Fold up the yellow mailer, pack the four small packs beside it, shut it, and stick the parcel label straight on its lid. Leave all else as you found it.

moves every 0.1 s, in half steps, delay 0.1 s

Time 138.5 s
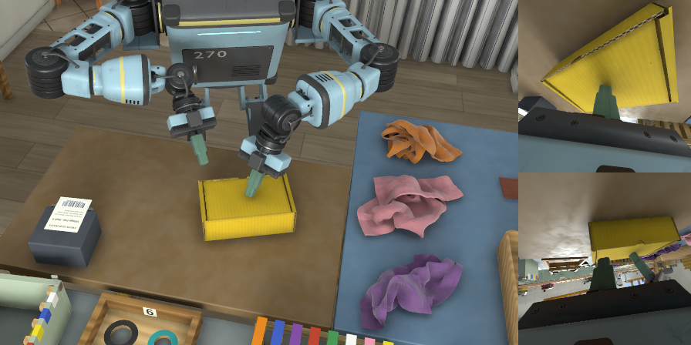C545 R468733493528562427591508541003e376689525 L499740476470592475580509440000e576689538

R392490488485480558509e440462548 L538460492494554486500
R396490486485482555500e440474551 L544464492494560486500
R399492483487482554500e444482555 L545466491494560486500
R402492481488484550500e446490556 L544464489491560486500
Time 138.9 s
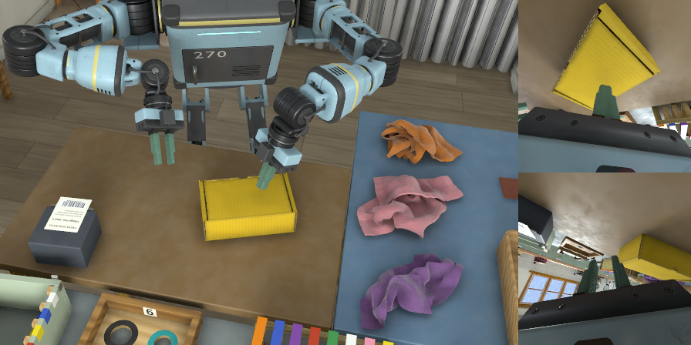C545 R447731490514563423575544550026e362681536 L505732475470594481558502418000e578685539

R408494480490486545500e449500556 L541470492494556486500
R413492478488486541500e457502556 L524476495496534490500
R415496476489486540500e457506559 L507498498499512496500
R418494476491488538500 L500500500
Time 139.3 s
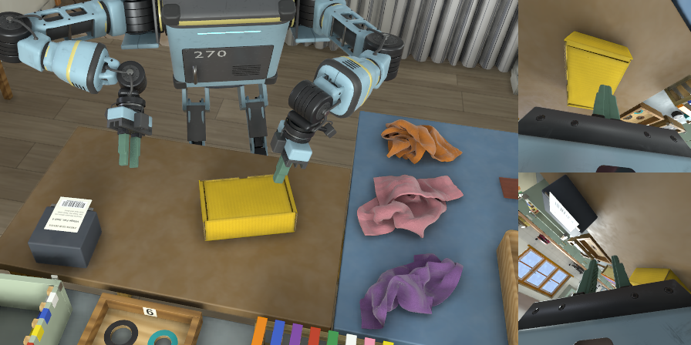C545 R423729485500557418543574552026e351680549 L514725473474596489518494402000e577682539

R418494476489488537500
R416496475489488537500
R423494476491488536500
R453496485495494523500
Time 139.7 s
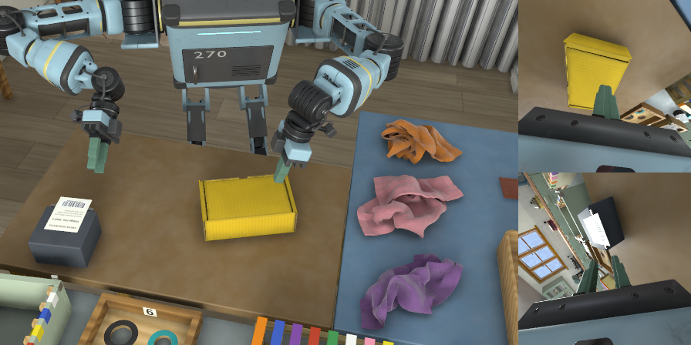C545 R405728480493550414515586549026e342684562 L514725473474596489517493402000e577682539

R484498496497498509500
hold
hold
hold
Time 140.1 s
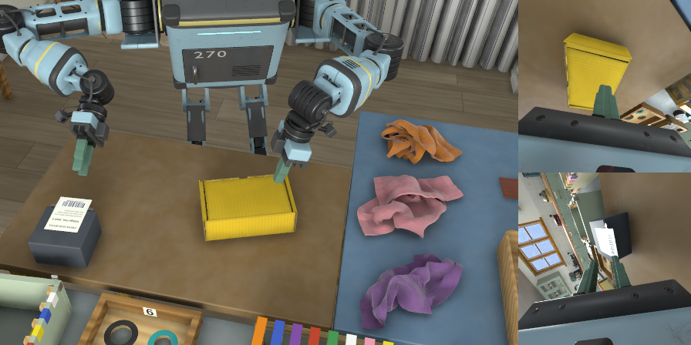C545 R399727478490547412504588547026e340686566 L514725473474596489517493402000e577682539

hold
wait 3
R496522490484500502500
R490544482469500503500
R490552479466500503500
